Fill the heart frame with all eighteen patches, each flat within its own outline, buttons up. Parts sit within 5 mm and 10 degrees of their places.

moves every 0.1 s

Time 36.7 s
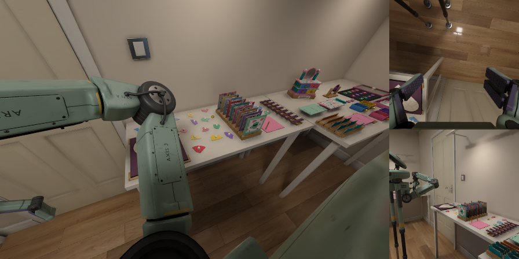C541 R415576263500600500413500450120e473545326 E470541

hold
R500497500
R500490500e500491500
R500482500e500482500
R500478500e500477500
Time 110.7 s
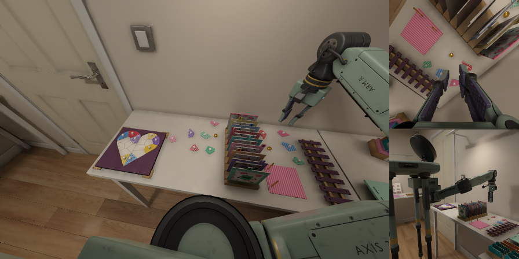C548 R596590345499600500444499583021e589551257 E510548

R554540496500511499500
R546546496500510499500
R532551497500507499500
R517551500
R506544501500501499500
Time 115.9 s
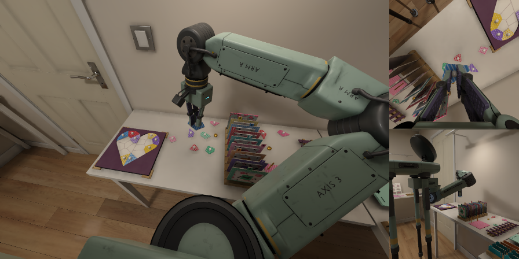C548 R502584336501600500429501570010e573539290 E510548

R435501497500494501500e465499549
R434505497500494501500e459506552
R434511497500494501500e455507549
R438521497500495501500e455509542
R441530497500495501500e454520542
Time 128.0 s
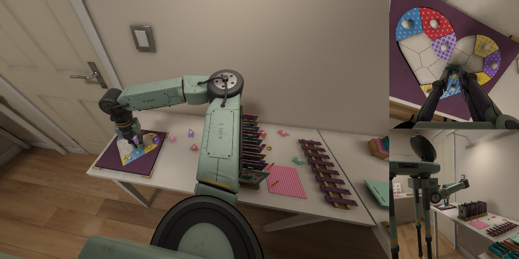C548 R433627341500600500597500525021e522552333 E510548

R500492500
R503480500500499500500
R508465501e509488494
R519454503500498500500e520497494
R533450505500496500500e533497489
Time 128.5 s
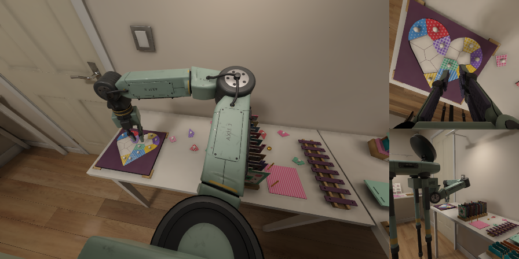C548 R439611342500600500596500527022e527549331 E510548

R545454506500494500500e539492483
R550455507500493499500
R554457508500493499500
R556462509499493499500
R560472509499492499500
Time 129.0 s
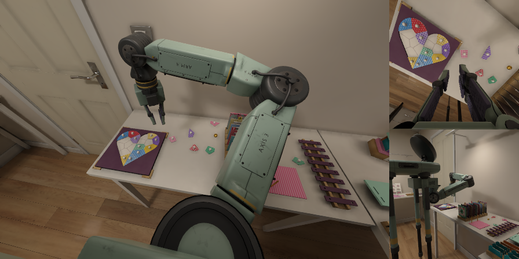C548 R466588346500600500592500539022e549544319 E510548

R562485509499492499500e542502469
R565495509500492499500e541507468
R565499509500492499500
R565501510500492500500e535513468
R565501510500491500500e531508465
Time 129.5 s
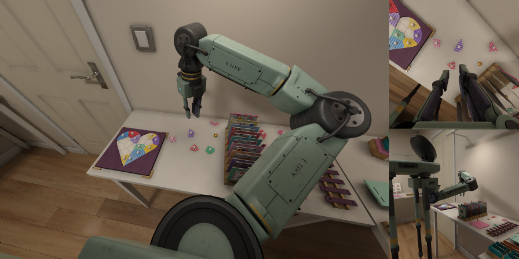C548 R501586351499600500585501553022e570549302 E510548

R564500509500491499500e524495462
R563500509500492499500e520497465
R565500510500492499500e517495466
R564501510500492499500e513496470
R565500510500492499500e512502475
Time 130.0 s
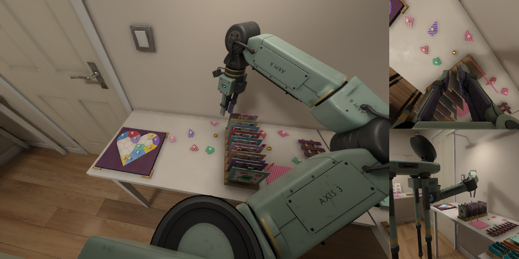C548 R532586355500600500577500564022e581548283 E510548

R563500509500492499500e510507482
R565501510500491499500e506497482
R565500510500491499500e503495485
R564499509500492499500e503502493
R564500510500492500500e502505499
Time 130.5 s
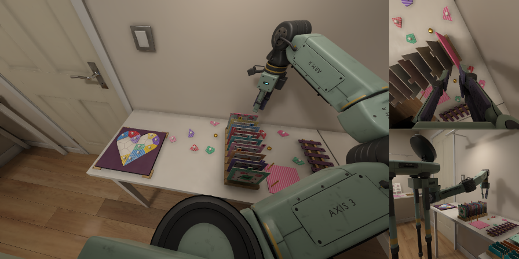C548 R570586361499600499565501576022e585549276 E510548

R559503510500492500500e501506502
R556505509501492499500
R543513507501494499500
R524524505500497499500
R509535503
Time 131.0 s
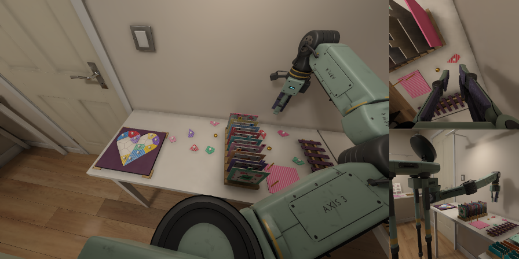C548 R592593364499600500557501582022e585554277 E510548

R502545502501499499500
R501550500
R500551500
R499546500
R499537501
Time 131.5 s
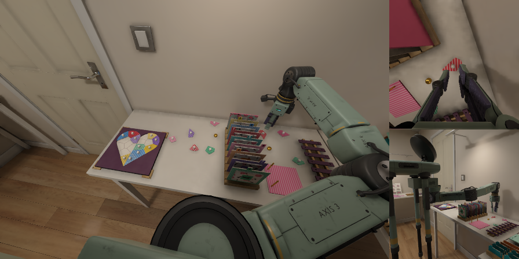C548 R593617364500600500557500582021e589566274 E510548

R499525500
R500513500
R500505500
hold
hold
hold
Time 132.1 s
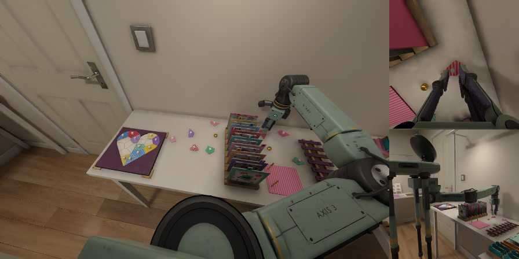C548 R592624364500600500557500582021e590570274 E510548

R499504499
R498508498
R499511498
R499510499
R500508499
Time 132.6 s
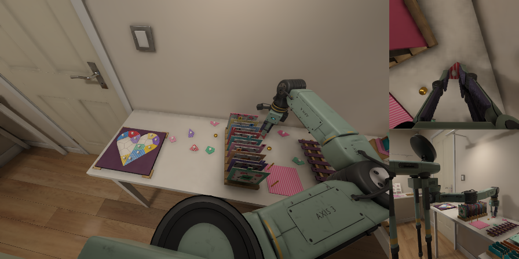C548 R592628364500600500556500583022e590572273 E510548

R500505500
R500503500
hold
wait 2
R500500500500500500485
hold
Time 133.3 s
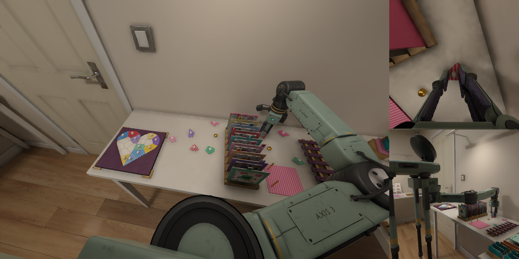C548 R592630364500600500557500582021e590573273 E510548

hold
hold
hold
hold
R500497500500500500496
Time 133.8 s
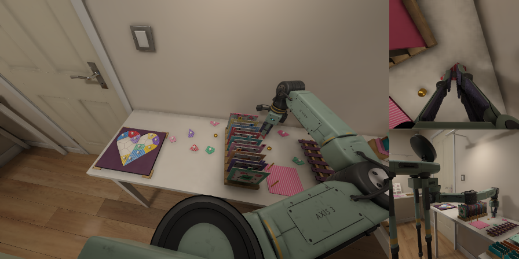C548 R592630364500600500557500582009e590573273 E510548

R500491500
R500479500
R500463500
R500451500
R500445500
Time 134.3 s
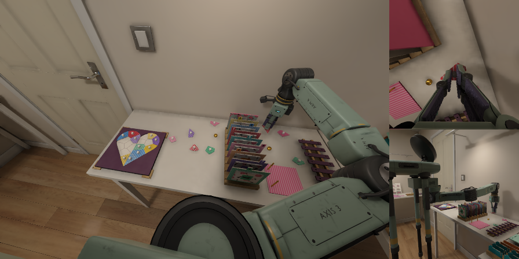C548 R592618364500600501557500582009e589565274 E510548

R499446500499500500500
R498444500
R490449500500502500500
R477460498500505500500
R460473498500507500500
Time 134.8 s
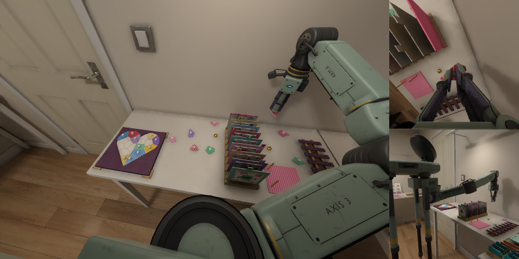C548 R587588363500600501559500580009e585551276 E510548

R445487497499510500500
R438497496499512500500
R435501496500512501500
R434501496500512501500
R433501496500513501500e492493514
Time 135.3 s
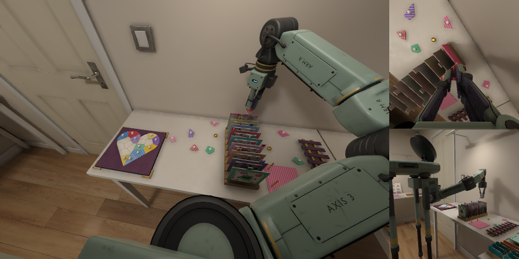C548 R555584361501600500574499567009e582545278 E510548

R433501496500513501500
R433500496500513501500
R434500496500513501500
R433501496500512501500e482493527
R432501496500512501500e480500533
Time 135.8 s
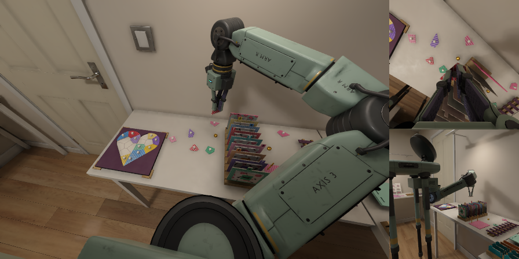C548 R519584359501600500588499547009e574540289 E510548

R434501496500513501500e477498533
R435500495500513501500e474502536
R435500495500512501500e469500536
R434500496500512501500e464503539
R434500496500513500500e460502537
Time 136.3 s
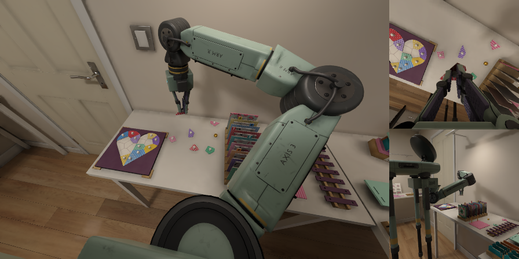C548 R487584356500600500596500528009e559539309 E510548

R433500496500513500500e456501535
R435501496500513501500e453504533
R435504496501513501500e452503528
R433511496501513501500e448500524
R437520496501512500500e450501519
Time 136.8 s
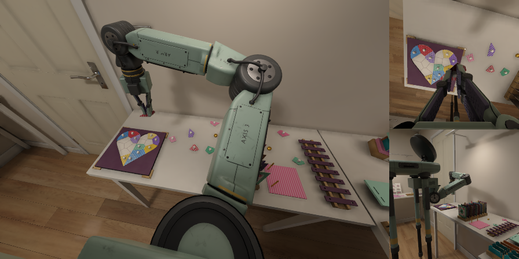C548 R448587354501600500600499502009e532540325 E510548

R440530496500511501500e451514520
R442539497500511501500e452527521
R446543498501511501500e455527517
R452547497501509501500e459524512
R460550497501507501500
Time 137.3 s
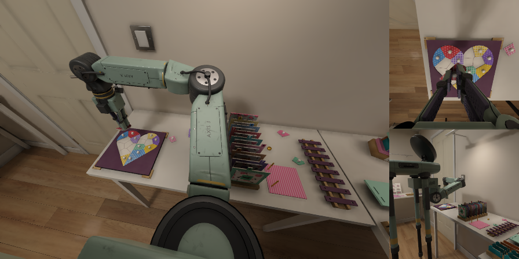C548 R418607352501600500598499483009e506551335 E510548

R474546499500505501500
R488538500500503501500
R498525502
R501514501
R501506501
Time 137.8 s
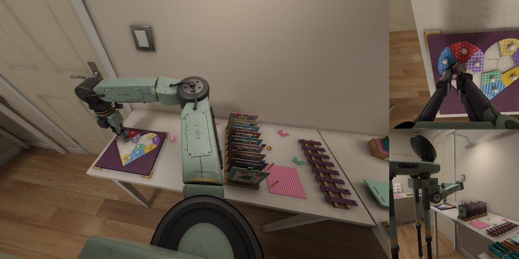C548 R411624351500600500597500478009e500559337 E510548

hold
hold
hold
R500502500500499500500
R500504500500498500500
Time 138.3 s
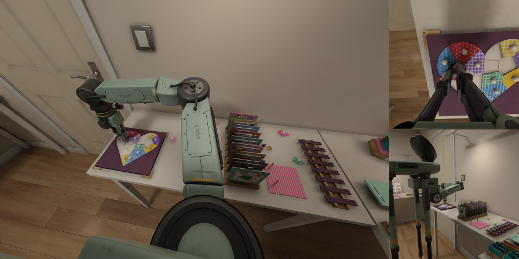C548 R411625352500600500598500479009e500559337 E510548

R500504500
R500503500
R500502500
hold
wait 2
R500501500
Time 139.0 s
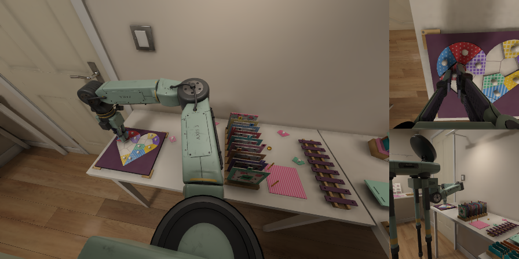C548 R411626352500600500598500480009e500560337 E510548

R500503500
R500503501
R499503501
R499502501
R500502501
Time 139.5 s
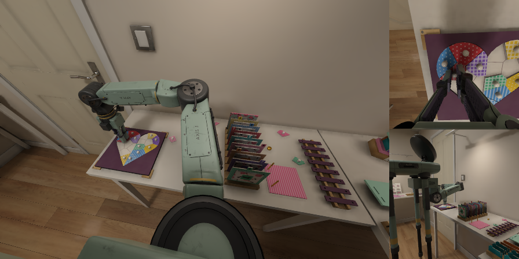C548 R411627352500600500598500479009e500561337 E510548

hold
hold
R500501500500500500513
hold
hold
hold
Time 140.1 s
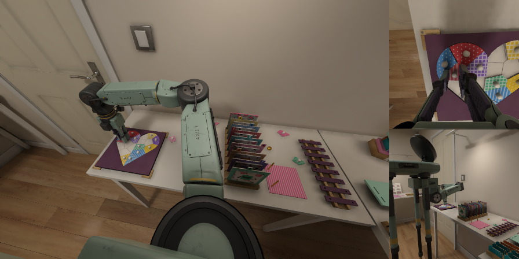C548 R411628352500600500598500480022e500561337 E510548

R500497500
R500491500
R502483500
R506476501
R518478503500502500500
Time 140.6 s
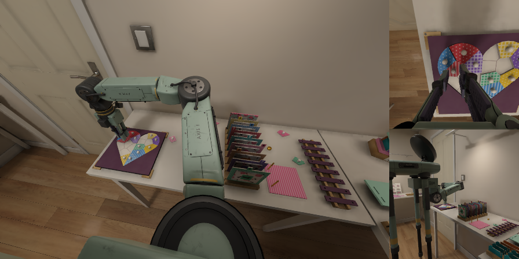C548 R412621352500600500598500480022e501557336 E510548

R534487506500504500500
R548496507500505499500
R557499509500506500500
R561500510500506500500
R562500510499506500500e554501486
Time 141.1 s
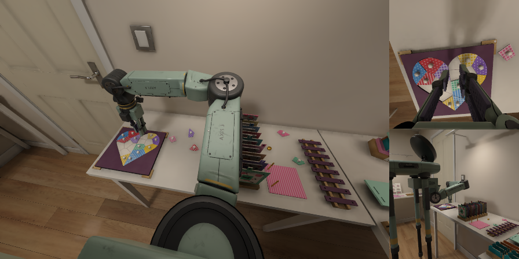C548 R437618356499600501596501471022e525554333 E510548

R562500510499507499500e552502483
R563501510500507499500e552502479
R561501509500506499500
R562500510499507499500
R561500510499507500500
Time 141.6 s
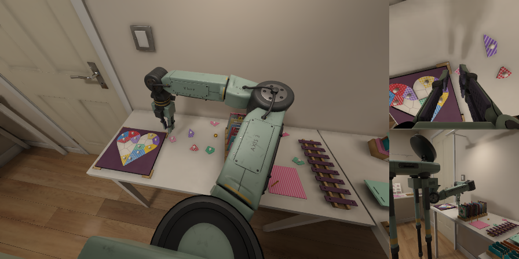C548 R471618361500600500591500459022e552555321 E510548

R559500509500506500500
R553500508500505499500
R537501506500504499500
R522506504
R510513502
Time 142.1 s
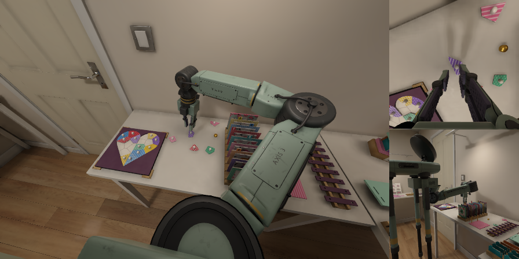C548 R494619365500600500587500451022e566556310 E510548

R502515500
R500512500
R500507500500501500500
hold
R499500500500500500500
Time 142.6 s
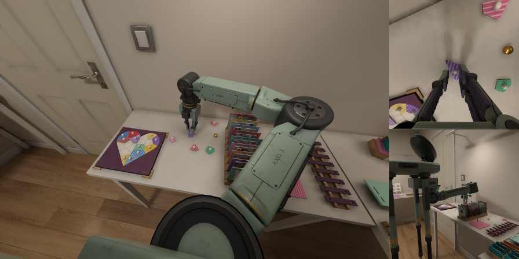C548 R495624365500600500587500451022e566558310 E510548

hold
R500500500
R501503499
R501507498
R500510498
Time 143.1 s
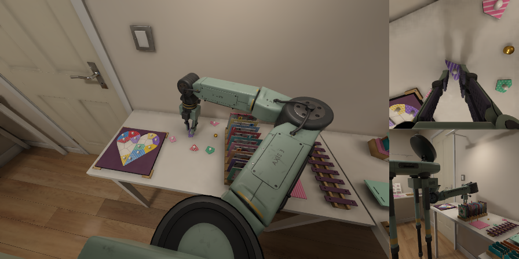C548 R495625365500600500587500451022e567558310 E510548

R500510499
R500509500
R500507500
R500504500
hold
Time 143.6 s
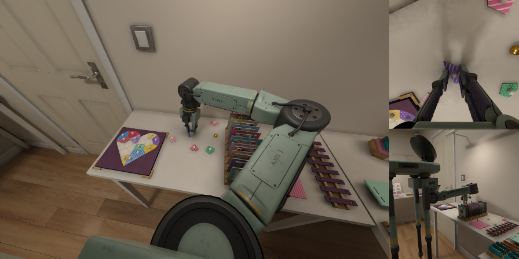C548 R495630364500600500587500451022e567560310 E510548

hold
hold
R500500500500500500485
hold
hold
hold
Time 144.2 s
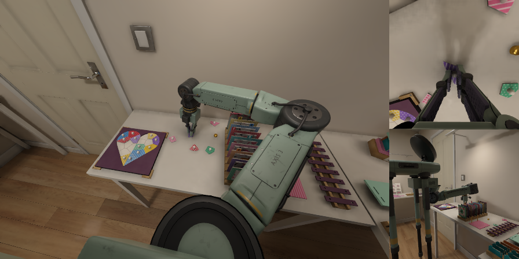C548 R495630364500600500587500451010e567560310 E510548

R500500500500500500496
hold
R497497499500500500496
R493491498500499500500
R481481495500496500500
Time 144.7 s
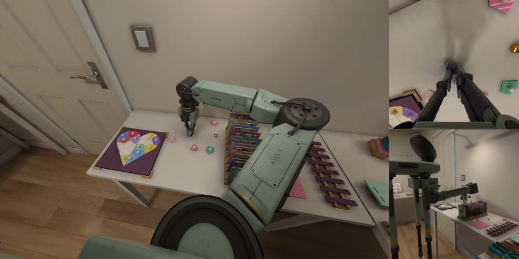C548 R494628364500600500587500451009e566560310 E510548

R465471491500492500500
R451471488500490500500e472488521
R441480485500488500500e463492527
R438491485499487500500e459496528
R437497484499487500500e456498527
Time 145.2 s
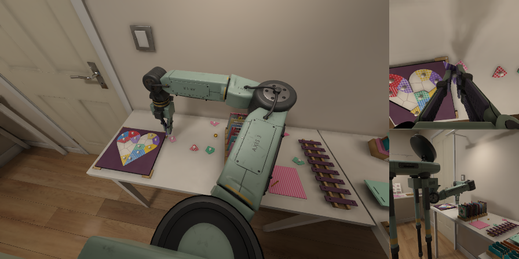C548 R467617357500600500595500469009e550554322 E510548

R439500485500488500500e456499524
R437500484501487501500e451501523
R438500484500487501500
R437500484500487501500
R439500485500488501500
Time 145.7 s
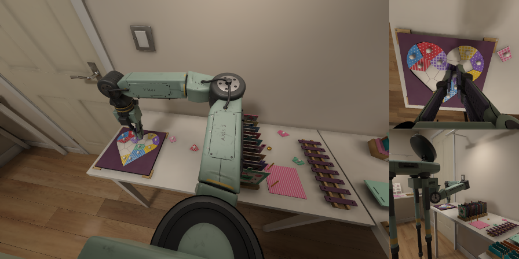C548 R431617348500600500600500494009e523554333 E510548

R439500485500487501500
R446502486501489500500
R460504490501492500500
R476508494500495501500
R489516498
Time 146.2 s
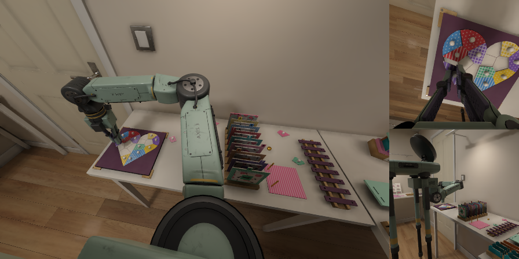C548 R409619343501600500600499510009e499556336 E510548

R497519500
R500514500
R501507500
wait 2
R500500500
hold
R500501500500499500500
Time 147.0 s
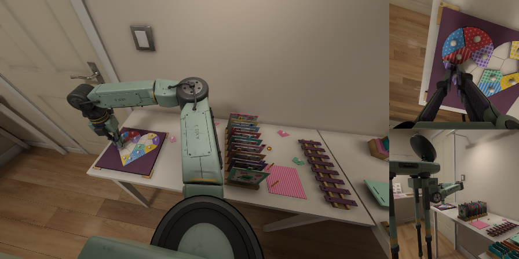C548 R409624343500600500600500510009e499559337 E510548

R500503500500497500500
R500505500500497500500
R500506500
R499506501
R498504501
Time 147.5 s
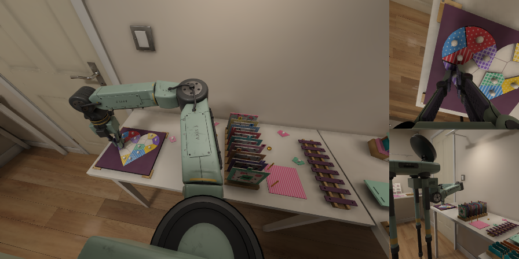C548 R409627343500600500599500513009e499560337 E510548

R498502501
R499502501
hold
hold
R500501500500500500512
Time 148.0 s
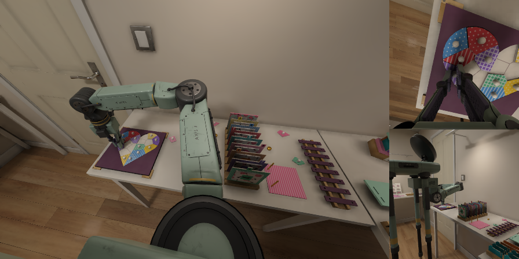C548 R408628343500600500599500513009e498561337 E510548

hold
hold
hold
R500498500
R500493500
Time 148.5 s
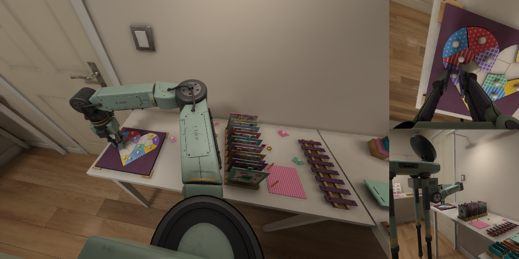C548 R408628343500600500599500513021e498561337 E510548

R501486501
R503479501
R508477501500501500500
R524485504500502500500
R542494508500504500500e542497498
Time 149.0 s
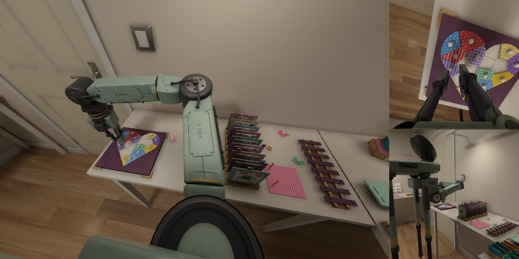C548 R413619344500600500599500511021e504556336 E510548

R555500511500505500500e553501496
R564501512500506500500
R566500512500506500500
R567500513499507499500
R567500513499507499500
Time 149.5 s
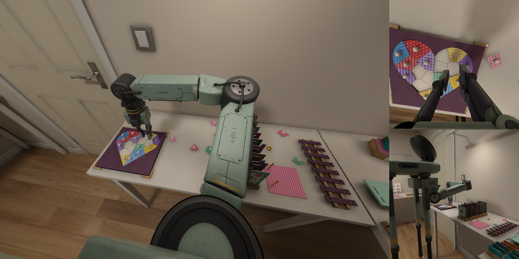C548 R446619350499600500600501500021e535556330 E510548

R564500512500506499500
R554500510500505499500
R541502507499504500500
R522508504
R508513502
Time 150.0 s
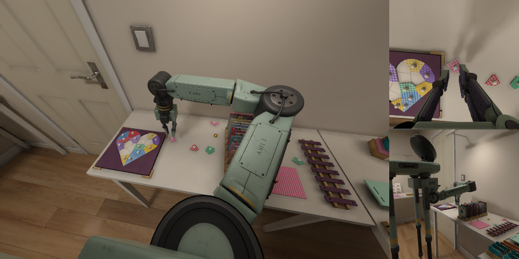C548 R471620355499600500600501492021e555557320 E510548

R501513501e499509503
R500510500
hold
hold
hold
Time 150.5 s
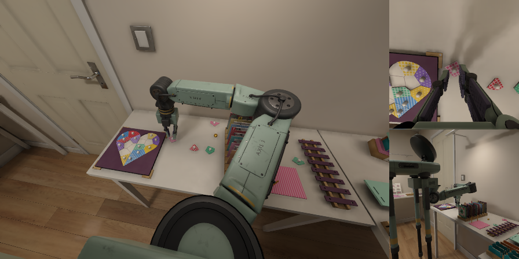C548 R471624355500600500600500492021e555559320 E510548

R500505500
R500509500
R500511500
R500510500
R500508500
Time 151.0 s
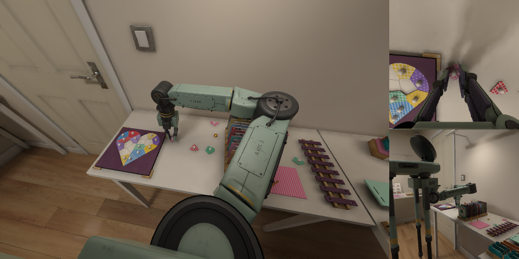C548 R471628355500600500600500492021e555561321 E510548

R500505500
R500503500
hold
hold
hold
R500500500501500500486
